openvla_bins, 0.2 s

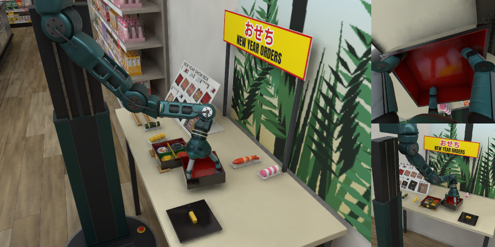R 56 191 1195, 8 86 50, 57 -45 69, 127, tips 0 -69 154, 64 37 154, -63 37 155. Base. Camera 810, -2 -87 -49

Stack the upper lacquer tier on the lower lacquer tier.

151 113 133 136 174 130 255 128 128 128 128 128 128 128 128 128 128 128 128
